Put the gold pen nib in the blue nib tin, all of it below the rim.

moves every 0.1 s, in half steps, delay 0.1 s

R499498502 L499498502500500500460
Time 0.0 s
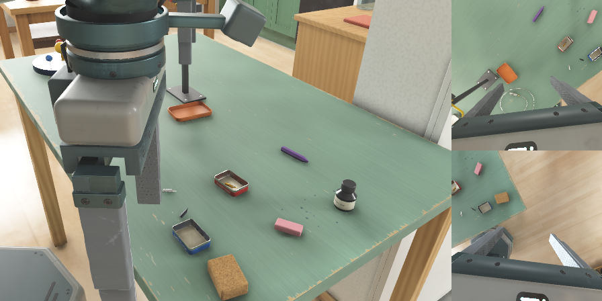C532 R480570320500600500500500400128e407515277 L480570459500600500500500400128e445519535

L503504492500496500460
R498498503 L510512475500492500460
L522524447500484500460
L536536420500474500460
R497498501 L548548399500464500476
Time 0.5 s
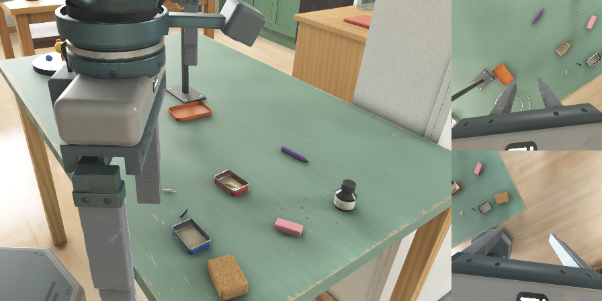C532 R479570320500600500500500400128e407515277 L483573453499600500507500400046e448520530

L553554388498460499500
L554558387499458497500
L552562385499458497500
R498496503 L553570388499458497500
L550576391499458497500
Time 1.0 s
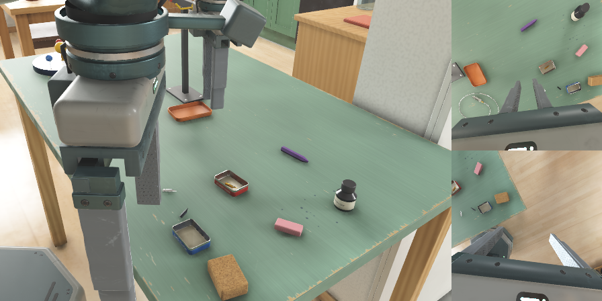C532 R479570320500600500500500400128e407515277 L496586427499600501538501408033e456526505

L544580409498458496500
L533580428498460496500
L521570456498466496500
L510552478499476497500
L505530493499486497500
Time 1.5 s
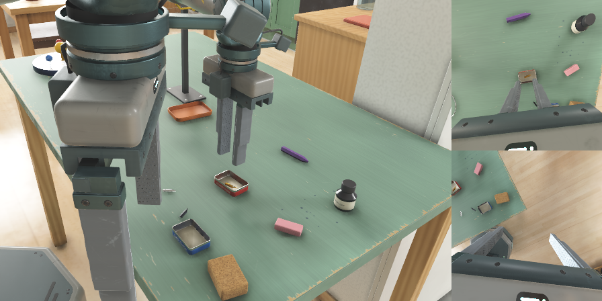C532 R480570320500600500500500400128e407515277 L504604409499600500564501423033e458535482

L500514500
hold
hold
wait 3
L496496502
L496494502
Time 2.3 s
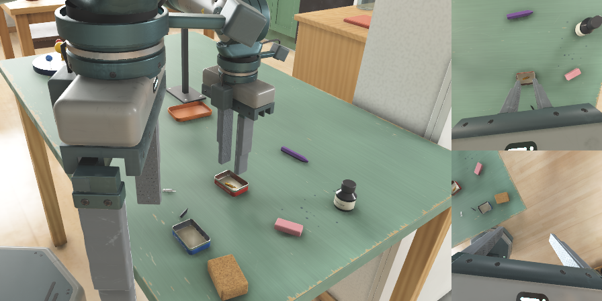C532 R479570320500600500500500400128e407515277 L505607409500600500567500426033e458538481

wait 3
L498498503
hold
hold
L498514503
L498530506500502500500
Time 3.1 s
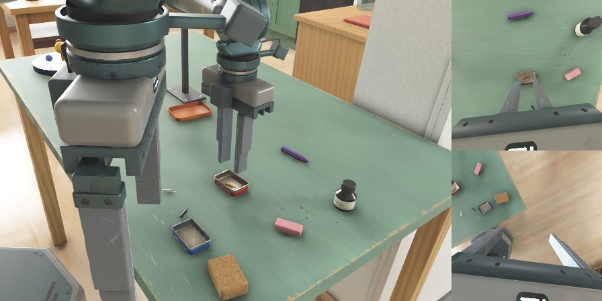C532 R480570320500600500500500400128e407515277 L504606409500600500567500426033e458537481

L498542506
L499542504
L501534503500488500500
L501524503500478500500
L503516502498476499500
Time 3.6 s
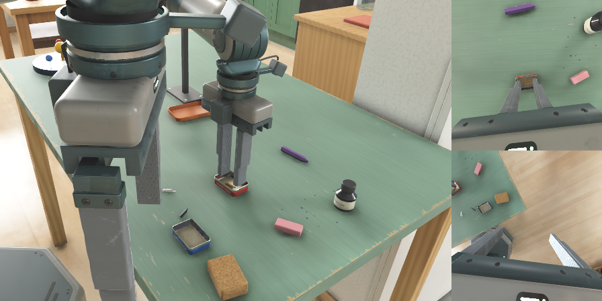C532 R480570320500600500500500400128e407515277 L505615410500600500568500427033e458542481

L501514503498480499500
L501512503
L498510503
L499506502
hold
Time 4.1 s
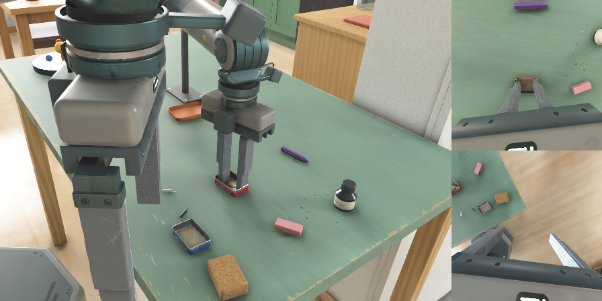C532 R480570320500600500500500400128e407515277 L505619410500600500577500436033e458544481

L499500502500500500494
hold
hold
L497500501500500500497
hold
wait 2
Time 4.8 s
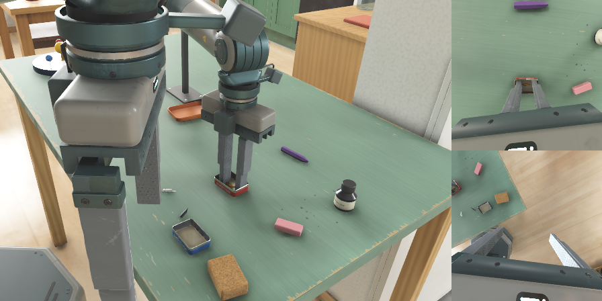C532 R479570320500600500500500400128e407515277 L505619410500600500577500436028e458545480

hold
L498492503
L498482503
L498468503
L496458499
L488454482500504500500
L478454461500508500500
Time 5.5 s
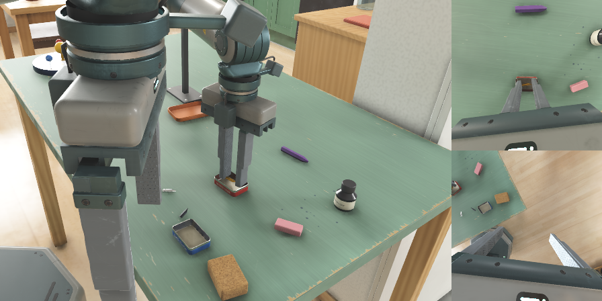C532 R480570320500600500500500400128e407515277 L505614410500600500577500436028e458542481

L466460433499514502500
L457466414499518502500
L449476402499522502500
L447484398497522501500
L447496398497522501500
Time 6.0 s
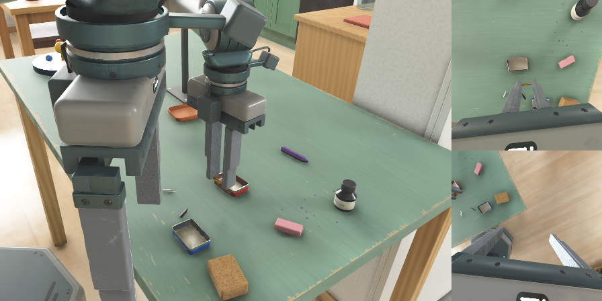C532 R480570320500600500500500400128e407515277 L498606394499600500569501428028e457537469

L450506403497520501500
L458518423497516501500
L471522446497512501500
L485516475
L494508491
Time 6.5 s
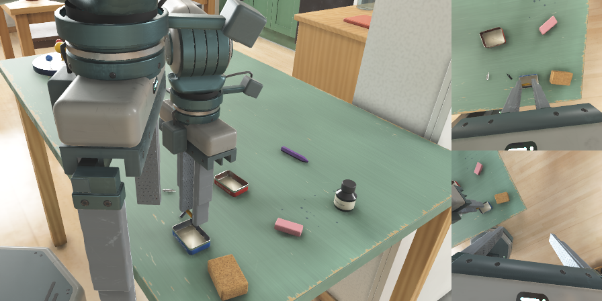C532 R479570320500600500500500400128e407515277 L488608374498600498558500419028e453539453

hold
hold
hold
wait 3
L498510503
L498522503
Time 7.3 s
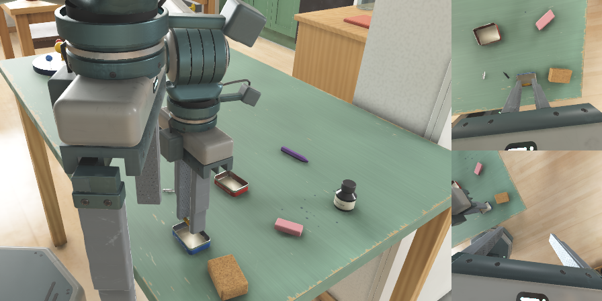C532 R479570320500600500500500400128e407515277 L488610373498600498557499418028e452540452

L498532503
L498530503501500498500
L497526501
L497522501
L497516501
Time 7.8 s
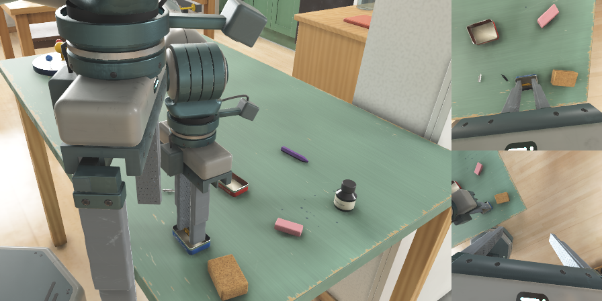C532 R480570320500600500500500400128e407515277 L488616373498600498557500418028e452543451

L498510503
hold
hold
hold
L499498502500500500504
hold
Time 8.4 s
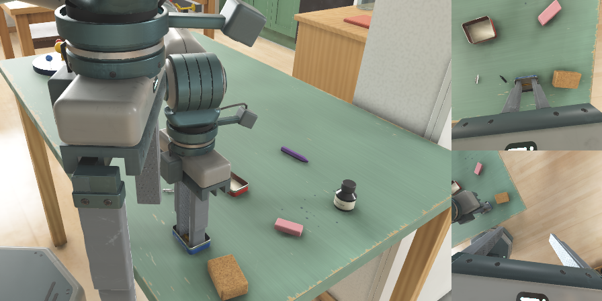C532 R479570320500600500500500400128e407515277 L488619373498600498557500418028e452545451

L499490502
L498476503
L498452503
L498428503
L497414501500500500538
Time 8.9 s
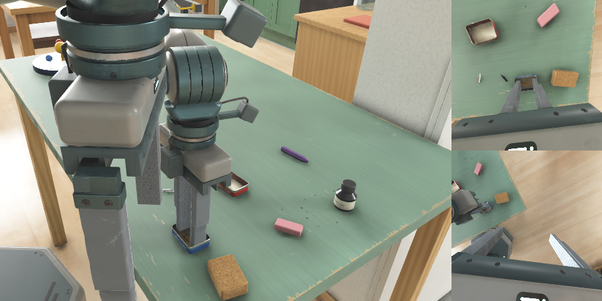C532 R480570320500600500500500400128e407515277 L488615373498600499557500418032e452543451

L497408501
L496418502
L496438502
L498464503
L498482503
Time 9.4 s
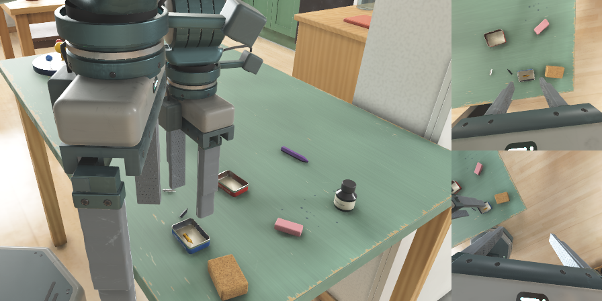C532 R479570320500600500500500400128e407515277 L488597373498600499557500418070e453532451

hold
hold
L497498501
hold
hold
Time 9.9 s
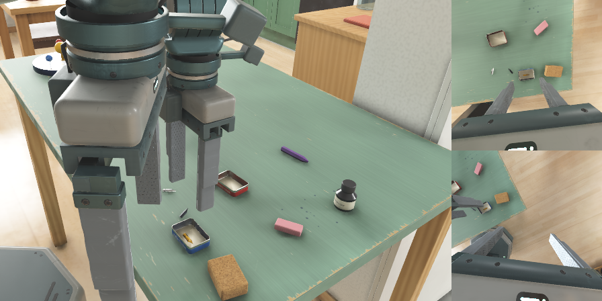C532 R480570320500600500500500400128e407515277 L488595373498600499557500418070e452531451

hold
hold
L498498503
hold
hold
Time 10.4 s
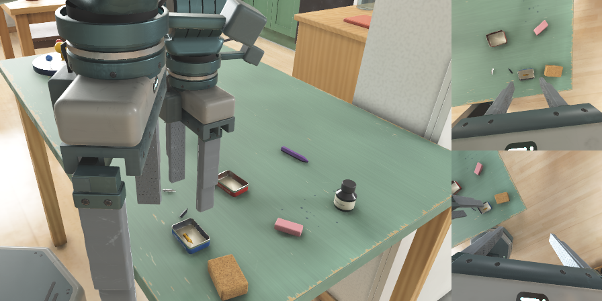C532 R480570320500600500500500400128e407515277 L488595373498600499557500418070e452531451

hold
hold
hold
hold
hold
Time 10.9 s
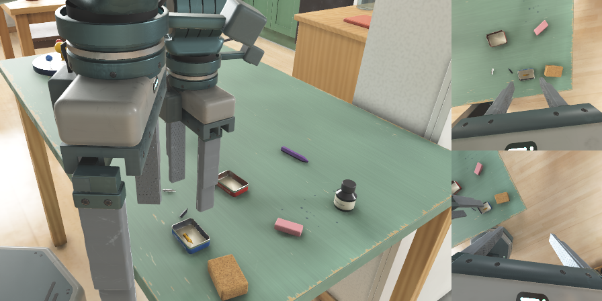C532 R480570320500600500500500400128e407515277 L488595373498600499557500418070e452531451

done
